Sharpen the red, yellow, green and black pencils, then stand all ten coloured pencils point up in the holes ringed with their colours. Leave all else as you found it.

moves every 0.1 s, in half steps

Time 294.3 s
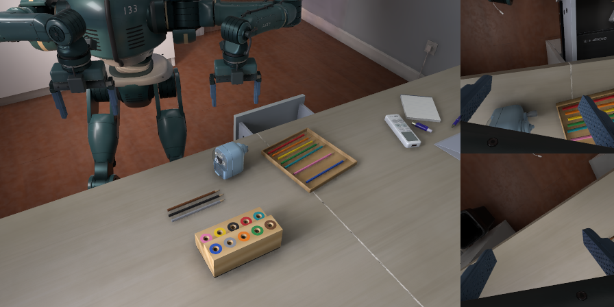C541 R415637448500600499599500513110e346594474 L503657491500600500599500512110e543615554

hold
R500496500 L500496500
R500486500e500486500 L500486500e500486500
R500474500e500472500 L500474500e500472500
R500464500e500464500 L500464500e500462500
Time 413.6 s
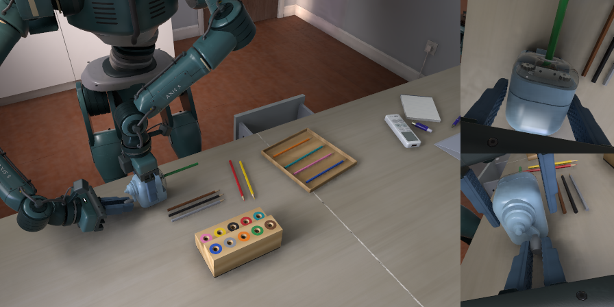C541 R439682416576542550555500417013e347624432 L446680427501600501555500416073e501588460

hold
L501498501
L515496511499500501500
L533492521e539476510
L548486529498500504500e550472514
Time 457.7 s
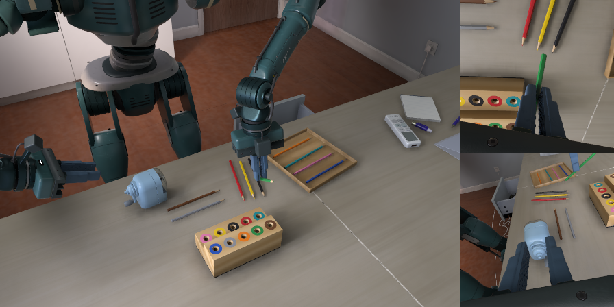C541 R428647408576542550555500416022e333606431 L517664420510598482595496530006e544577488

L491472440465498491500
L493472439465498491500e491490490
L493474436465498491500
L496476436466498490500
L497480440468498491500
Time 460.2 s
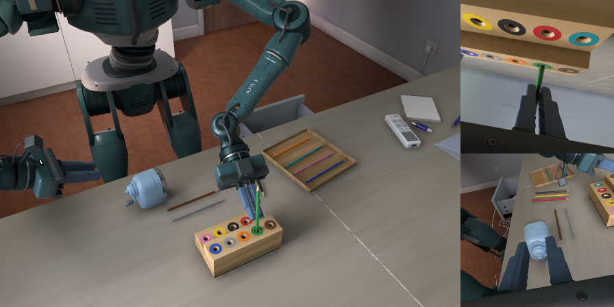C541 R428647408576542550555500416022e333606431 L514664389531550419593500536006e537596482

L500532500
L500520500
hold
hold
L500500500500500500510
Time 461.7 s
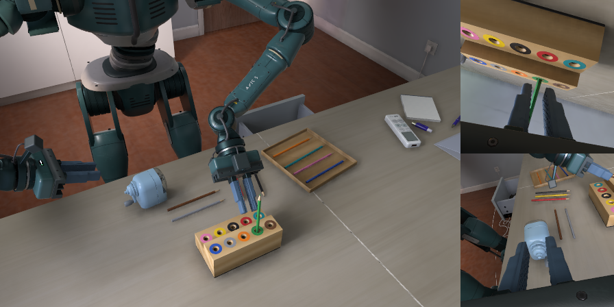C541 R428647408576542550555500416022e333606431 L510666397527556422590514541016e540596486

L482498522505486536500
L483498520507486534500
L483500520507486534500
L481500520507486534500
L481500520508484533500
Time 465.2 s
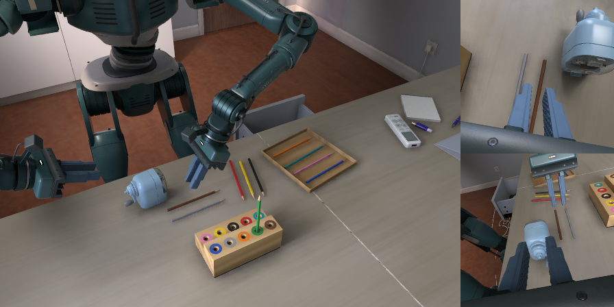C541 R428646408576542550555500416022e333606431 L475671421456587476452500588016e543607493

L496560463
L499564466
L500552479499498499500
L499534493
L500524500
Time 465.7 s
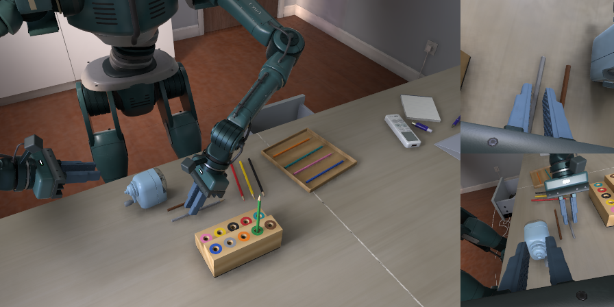C541 R428647408576542550555500416022e333606431 L474685414457587476451500587016e535614488

L501522501
L501512499
L501510499500500500484
hold
L503510497
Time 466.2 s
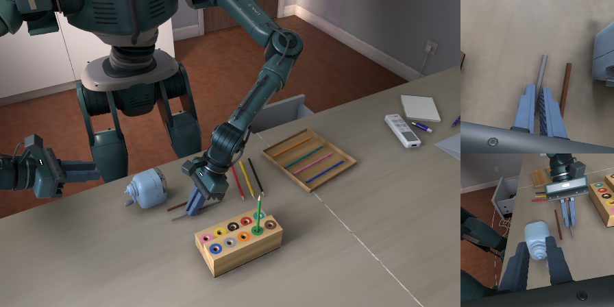C541 R428646408576542550555500416022e333606431 L474687414456586476451500587007e534616489

hold
hold
hold
L501496501e503490497
L503482500499500499500
L503468494496504496500
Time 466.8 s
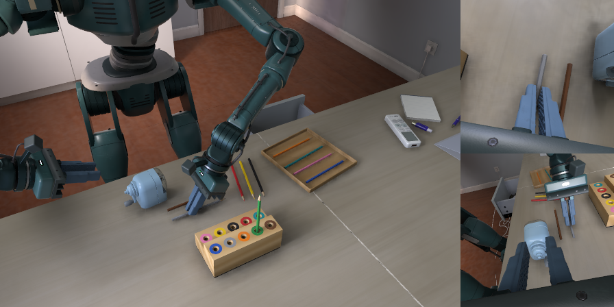C541 R428647408576542550555500416022e333606431 L475685414457587475451501587006e535614488

L505468493493510490500
L508472488489514483500
L509474486487518477500
L511476485487522474500
L512478484487522474500
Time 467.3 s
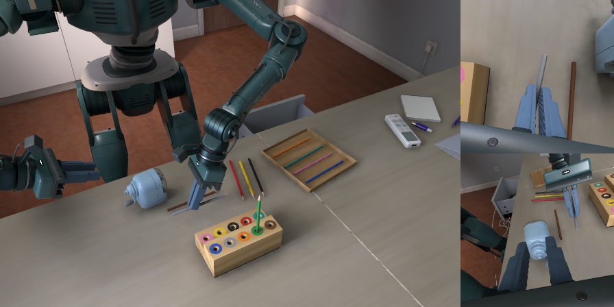C541 R428647408576542550555500416022e333606431 L477678411468591472466517593006e536607485

L514478482487522474500
L514478482489522473500
L511480482490520474500e491468478
L512480481490520474500e492472483
L515478481491522473500e492476485
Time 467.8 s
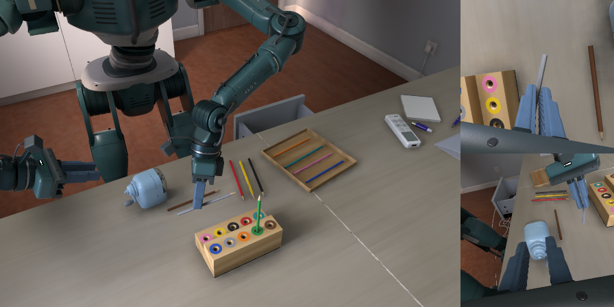C541 R428647408576542550555500416022e333606431 L481672406486593466492533594006e534600480

L514478482491522473500e489474483
L514480479493522471500
L514480479494522473500
L515480481496522471500
L515480481496522471500
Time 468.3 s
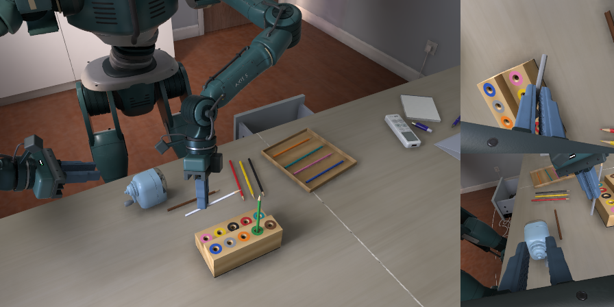C541 R428647408576542550555500416022e333606431 L484666400503592461522537590006e531594476

L514480479496520471500
L515482478497520470500
L515482478498520472500
L515482478498520472500
L515482478500520470500e475476482
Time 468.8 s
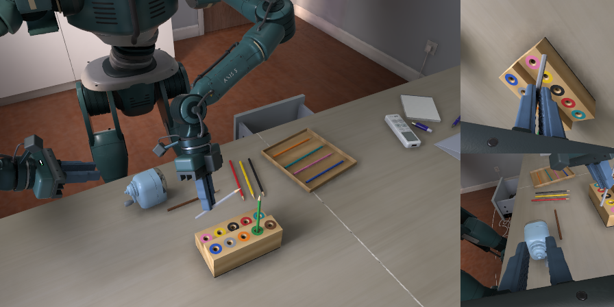C541 R428647408576542550555500416022e333606431 L489661394519588456549530582006e526588471

L515482478501520469500
L517482477501520469500
L517486477503520470500
L517488477503518470500
L515490478501516472500
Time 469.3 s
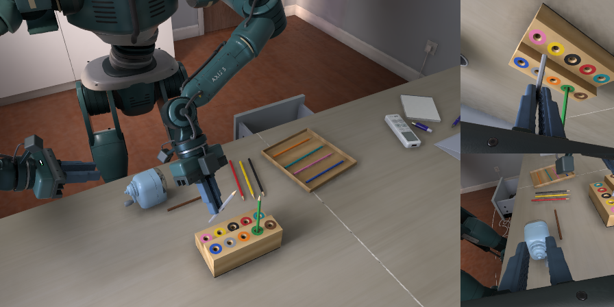C541 R428647408576542550555500416022e333606431 L493657388536581453570511571006e519584467

L512496481501514477500
L508500485502510485500
L505500493502504490500
hold
L500500500500500500500
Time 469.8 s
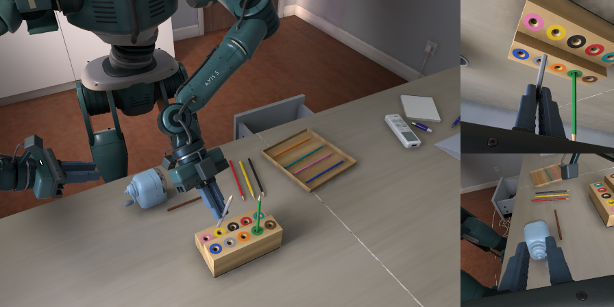C541 R428647408576542550555500416022e333606431 L495657385542576451576500565006e515584465

hold
hold
L503498497493500495500
L506498492486500488500e493496498
L509500489481502482500e486502494
L510500488475502479500e482508492
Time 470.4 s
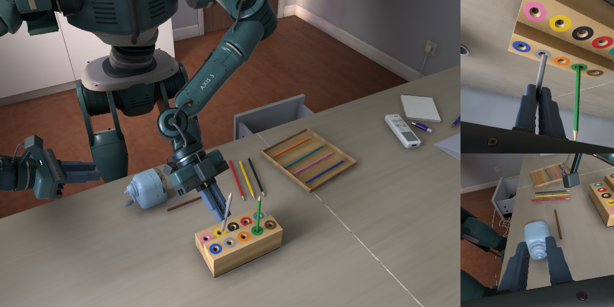C541 R428647408576542550555500416022e333606431 L497657383549565443576500565006e513584464

L509504489475500479500
L506508489478500482500
L505514493486500488500
L506516495493500495500e499528501
L503518497e504528504
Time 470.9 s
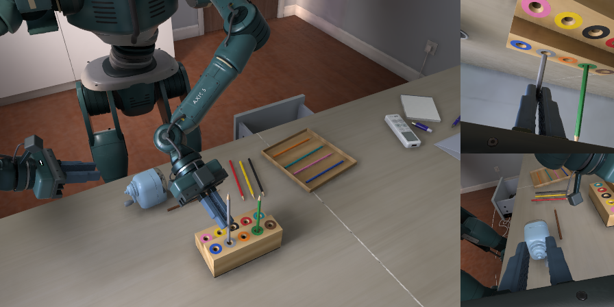C541 R428647408576542550555500416022e333606431 L499660381556551435576500565006e510590463

L501520499e500524503
L500522500e497522503
L499532501500502500500e493524501
L500534500
L500532500
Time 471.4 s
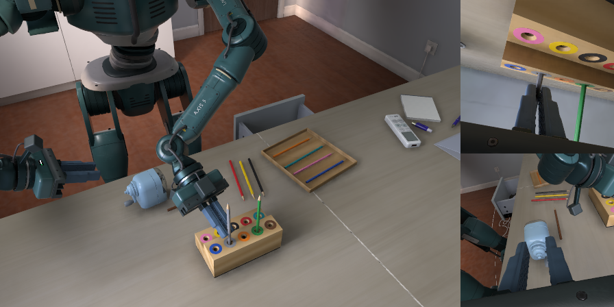C541 R428647408576542550555500416022e333606431 L499668381556551434576500565006e508597464

L500520500
hold
hold
hold
L500500500500500500510
hold
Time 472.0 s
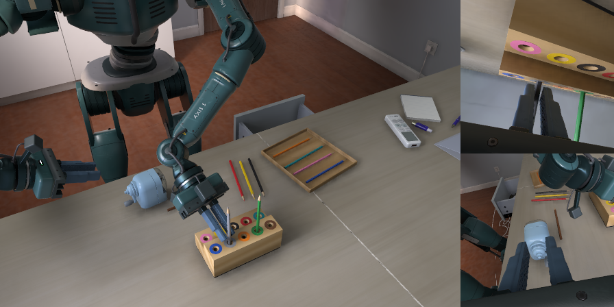C541 R428647408576542550555500416022e333606431 L499669381556551434576500565014e508599464

hold
hold
L493494507
L483484520
L479480527500498506500
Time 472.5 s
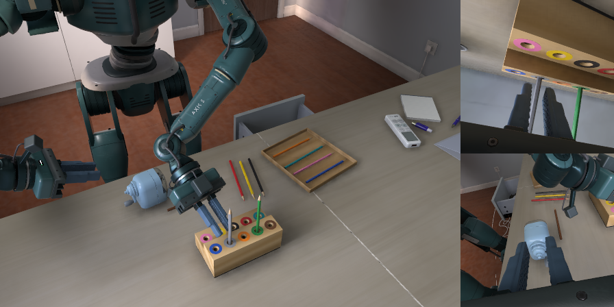C541 R428647408576542550555500416022e333606431 L496667384556551434576501565016e509597464

L480486526499494517500
L483488523499492528500e528480507
L482488525498492534500
L482490525500490535500
L482492525500488535500
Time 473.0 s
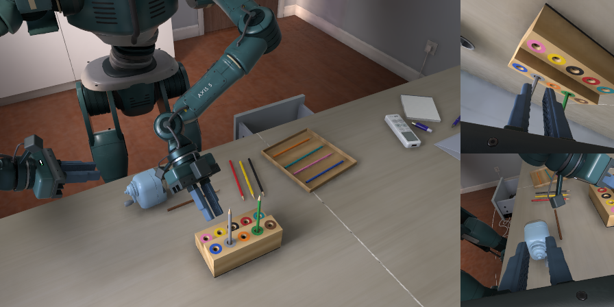C541 R428647408576542550555500416022e333606431 L491663391544565438567522571016e517593467

L483492526500488535500
L483492526501488534500
L483492526501486534500e529496517
L483494529503486533500e529494517
L483494529503486533500
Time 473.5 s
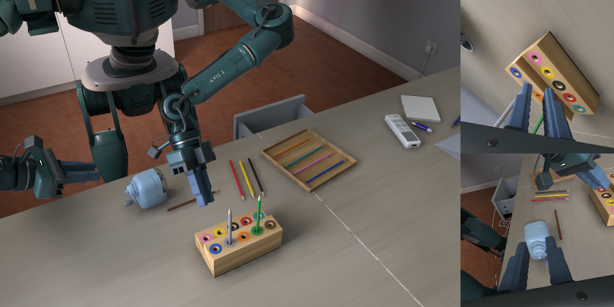C541 R428647408576542550555500416022e333606431 L486661398528577443547540578016e526592472

L483494529504486534500
L483496529506484533500
L484498530506484533500
L483498532506484533500
L484498533507484531500
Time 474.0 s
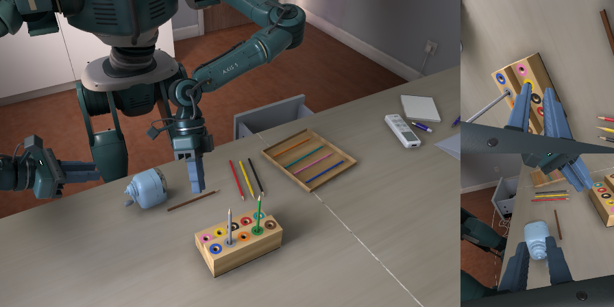C541 R428647408576542550555500416022e333606431 L482660407510586450520547586016e533595478

L486500532510484532500e520508522
L486502532510484532500e522506524
L486502532509482530500
L484504533511482530500
L486506532511482530500
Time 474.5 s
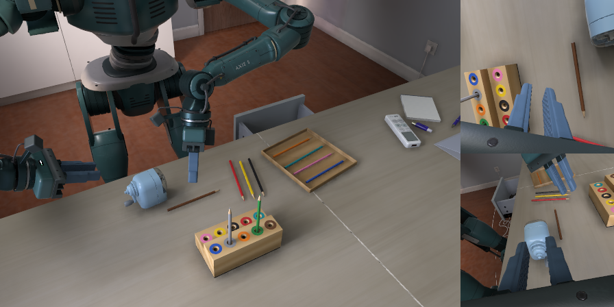C541 R428647408576542550555500416022e333606431 L478660416491591459492540591016e539598485

L486506532511484530500
L489508532513484529500
L489510532516482529500
L489512532516482529500
L489514532516482529500e513514526
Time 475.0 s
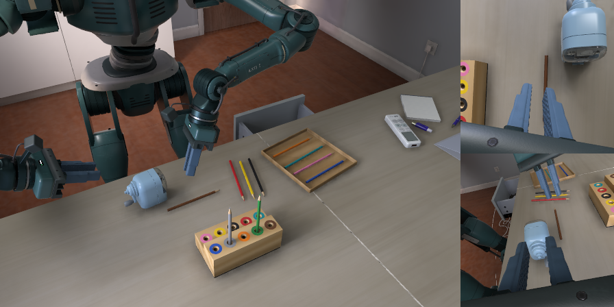C541 R428647408576542550555500416022e333606431 L474663425472590468467522592016e544604493

L489516529516482526500
L490520525517484525500
L491522519516486523500
L492522512512488519500
L495516507508494512500
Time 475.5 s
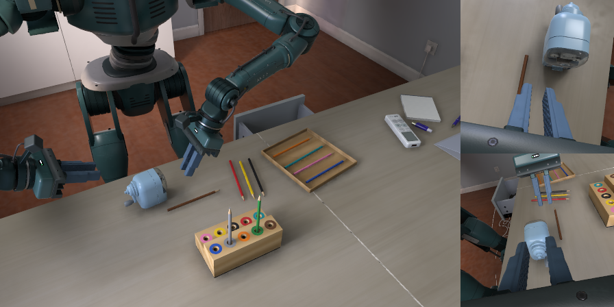C541 R428647408576542550555500416022e333606431 L472668430457587476452501588016e545609499

L497508503
hold
L500500500
hold
L500514492
L500538476500498500500
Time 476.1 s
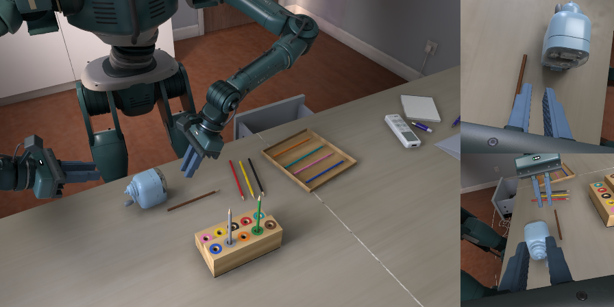C541 R428647408576542550555500416022e333606431 L472669430456587476452500588016e545610499

L499556466
L499564466
L500558476e475522482
L501542489499498499500
L502528496
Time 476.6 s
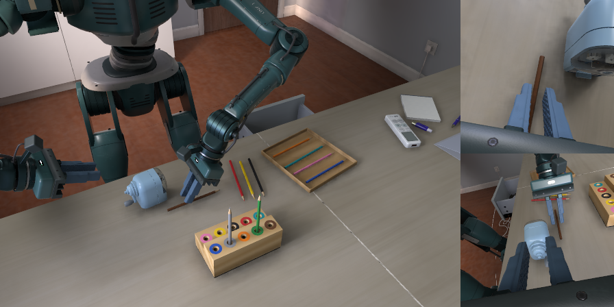C541 R428647408576542550555500416022e333606431 L471684422456587476451500587016e538616494

L500524500
L500518500
hold
L500510500500500500484
hold
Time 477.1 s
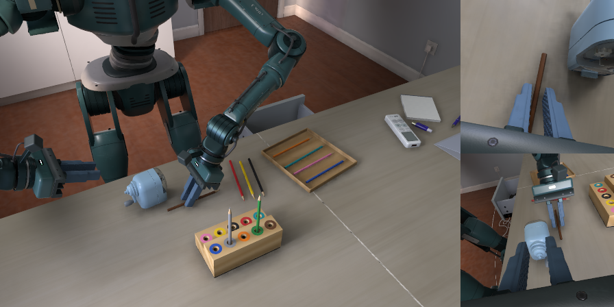C541 R428646408576542550555500416022e333606431 L471687423456586476451500587012e537618494

hold
hold
hold
hold
L501494501
L503480500500500497500
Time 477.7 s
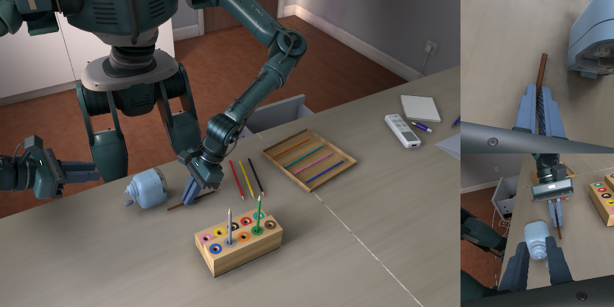C541 R428647408576542550555500416022e333606431 L471686422456586475451500587006e538618494

L506468495497504494500
L513468494493510490500
L522472491489516483500
L527474489487518477500
L529476487486520475500
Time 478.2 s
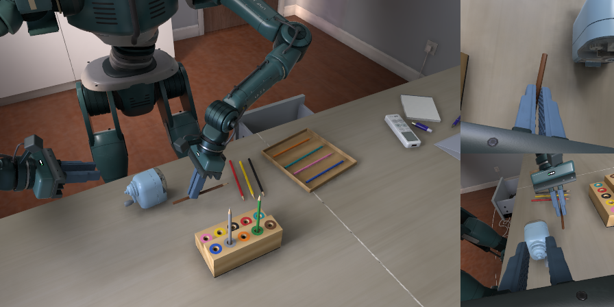C541 R428647408576542550555500416022e333606431 L477678420467590472463515592006e540612493

L529478484487522474500e506468489
L531478483488522475500e505468487
L530480486488522475500e505472490
L533480486489522473500
L532480484490522471500
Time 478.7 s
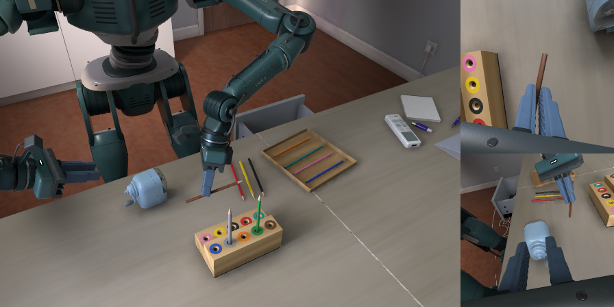C541 R428647408576542550555500416022e333606431 L485672416483593466490532594006e542604490

L531480483491520473500
L532482484493520474500
L533482483494522473500
L533482483493522471500
L533482483494522473500
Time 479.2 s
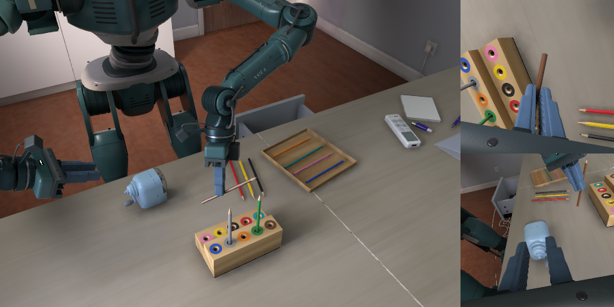C541 R428647408576542550555500416022e333606431 L494667411501592461519538591006e542598488

L535482485496522471500
L533482483497520470500
L532482482497520470500
L532482482498520472500e496476490
L533482483498520472500e496474490
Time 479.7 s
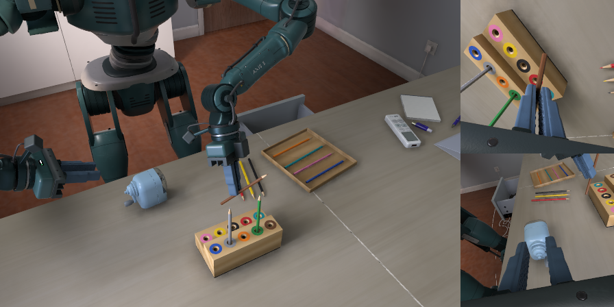C541 R428647408576542550555500416022e333606431 L504662407518589457546531583006e541592485

L535484482500520470500e494474487
L533484480500520470500e495482491
L533484480501520469500e492484488
L533486480503520470500
L532488479503518470500
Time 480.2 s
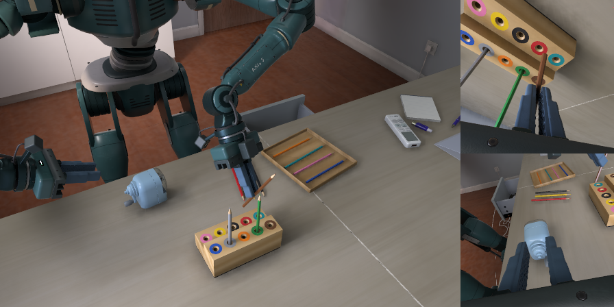C541 R428647408576542550555500416022e333607431 L513658401533582453568514572006e539587482

L529490479504516472500
L522496483504514478500
L516500485502510482500
hold
hold
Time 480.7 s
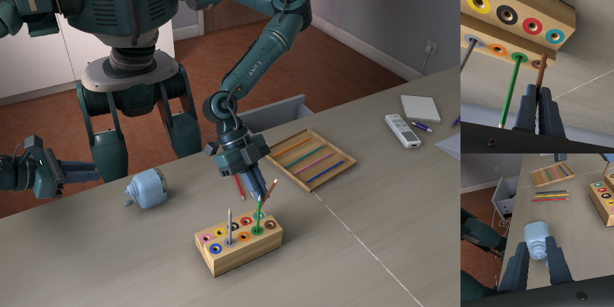C541 R428647408576542550555500416022e333607431 L517658397542577451575500566006e536586479

L501502501500500500500
hold
L500500500
hold
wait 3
L502498496493502495500
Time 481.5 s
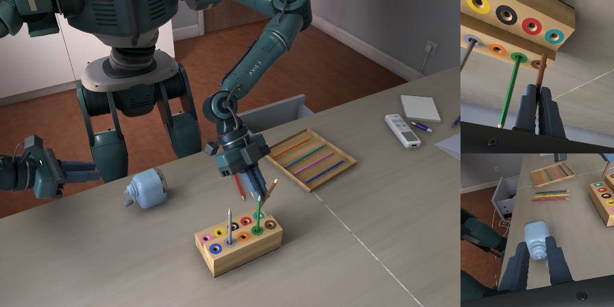C541 R428647408576542550555500416022e333607431 L517658397542576451576500565006e536586479

L506496492486502488500
L509498489480500481500
L509498486475500479500
L509500486475500479500
L508504488478500482500
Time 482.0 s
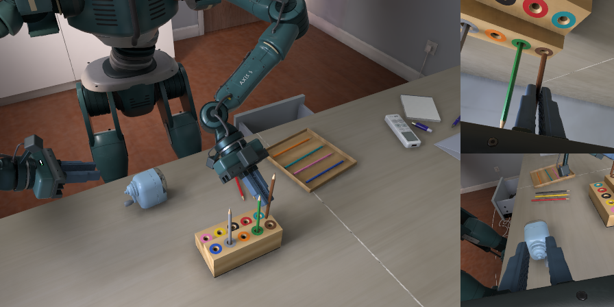C541 R428647408576542550555500416022e333607431 L520657394554556437576500565006e534590478

L508510490486500488500e488516492
L506516492495500494500e489512494
L503516494e493508495
L501518499e496512498
L500522500e496512498
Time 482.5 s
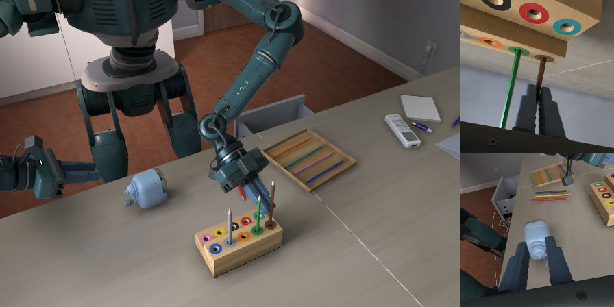C541 R428647408576542550555500416022e333607431 L521662393557551435575500566006e532594477

L499530501e493516498
L500534500e492518497
L500532500
L500522500
hold
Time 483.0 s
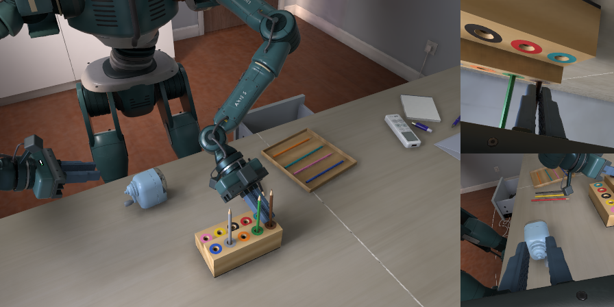C541 R428647408576542550555500416022e333607431 L521669393557551435575500566006e530598476

hold
hold
L500500500500502500510
hold
hold
hold
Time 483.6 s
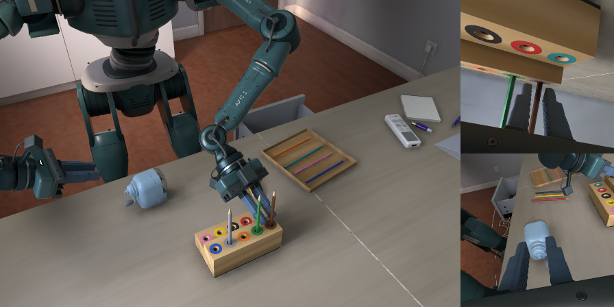C541 R428647408576542550555500416022e333607431 L521669393556551435576500565016e530598476

L494494508
L482484522
L480478532498498507500
L488480535496494520500
L500486538496490528500e537486531
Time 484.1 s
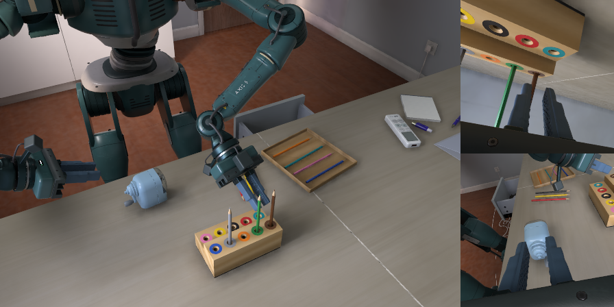C541 R428647408576542550555500416022e333607431 L518665400553555435574508567016e534596479

L509488543497488532500e545480540
L515490543497488535500
L522492542497488535500
L526492541497488535500
L526494541498486537500
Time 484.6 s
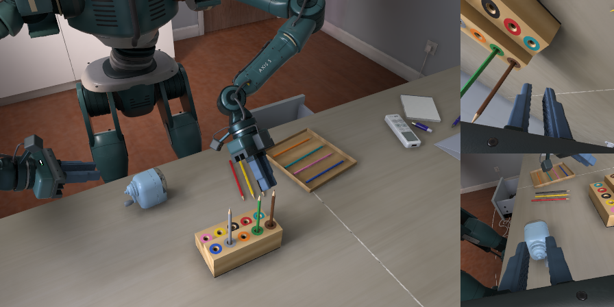C541 R428647408576542550555500416022e333607431 L523662412539569439558533574016e547592493

L525496539500484535500e537490561
L528496540501484534500e531486558
L529496538501484534500e530488562
L529496538501484534500e526490561
L529498538501484534500e523486561
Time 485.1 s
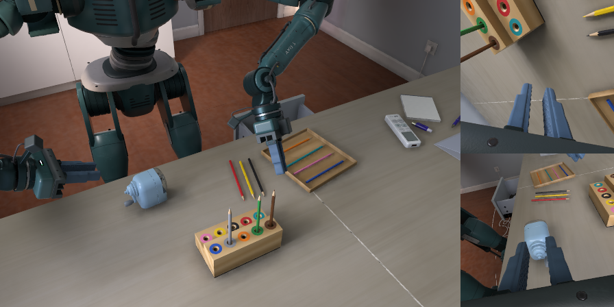C541 R428647408576542550555500416022e333607431 L531660423523580444532548582016e556590510

L531498537504484534500
L531498537504482534500
L531498537506482533500
L532500538507482531500
L534500537507480531500
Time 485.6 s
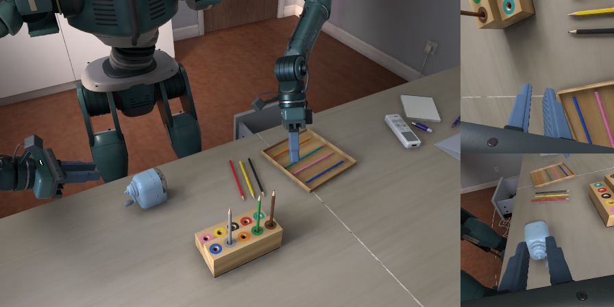C541 R428647408576542550555500416022e333607431 L540660433505587451502549587016e560587526

L532500535508480533500
L532500535508480533500
L531502537510482532500
L532502538511482530500
L532502535511480530500
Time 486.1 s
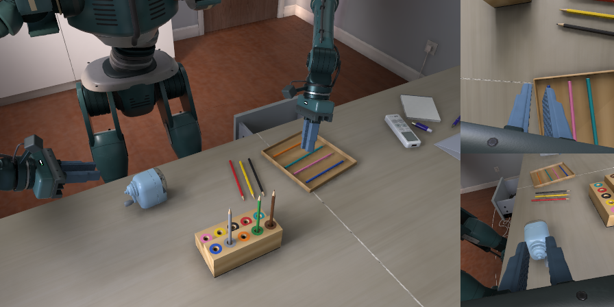C541 R428647408576542550555500416022e333607431 L549660443486590458472537588016e560586536

L532506535513480529500
L532508535514480530500
L532508535514480530500
L531512534516480529500
L530518533517482528500
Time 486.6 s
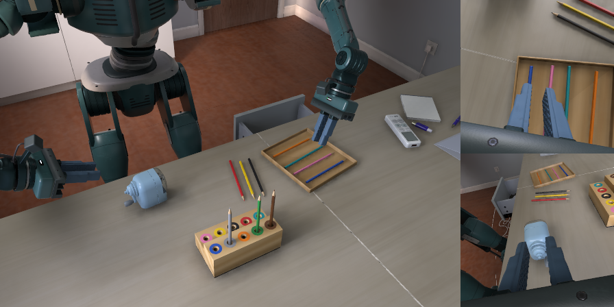C541 R428647408576542550555500416022e333607431 L558663453468588466448513584016e560588540

L521524526516484523500
L512528516512488516500
L504522507507492510500
L501512501
hold
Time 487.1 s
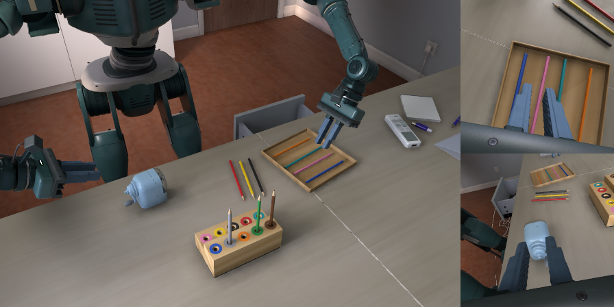C541 R428647408576542550555500416022e333607431 L560668456460586470440500580016e560590538

L500500500
hold
L500514492
L501538475e499512457
L502556463501502499500
L502564463
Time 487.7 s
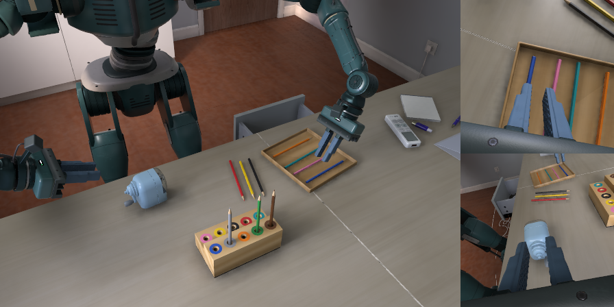C541 R428647408576542550555500416022e333607431 L560677450460587471441500581016e560593530

L501558475
L501540489
L500530497
L500524500
L500516500
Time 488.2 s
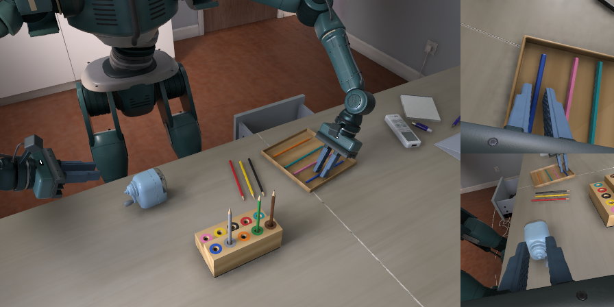C541 R428646408576542550555500416022e333607431 L560686447460587470441500581016e557600523

hold
L500510500500500500484
hold
hold
hold
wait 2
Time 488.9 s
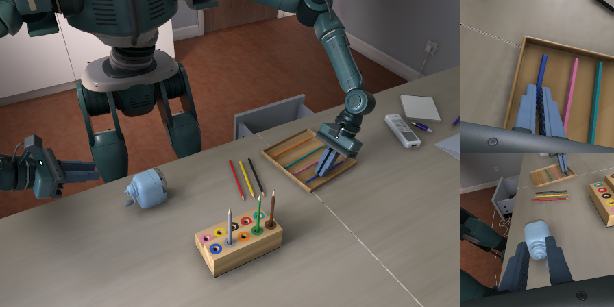C541 R428647408576542550555500416022e333607431 L560686447459586470441500580006e557600523

L501494501
L497478500501502499500
L485468489497506494500
L468468480492510488500
L455470471488516481500
